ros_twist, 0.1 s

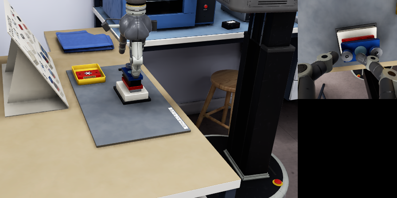R 539 310 961, 0 1 -100, -7 -100 -1, 34, tips 0 -30 176, 30 123 158, 0 28 178, -30 123 159. Camera 765 1437 1458, -21 -86 -47, -97 22 3

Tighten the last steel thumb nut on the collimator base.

twist: {linear: {x: 0.000, y: 0.000, z: 0.000}, angular: {x: 0.00, y: 0.00, z: 0.00}}
gripper: {position: 0.034}
thumb: {thumb_x: 0.000, thumb_y: 0.000, thumb_z: 0.000}
index: {index_x: 0.000, index_y: 0.000, index_z: 0.000}
middle: {middle_x: 0.000, middle_y: 0.000, middle_z: 0.000}
ring: {ring_x: 0.000, ring_y: 0.000, ring_z: 0.000}
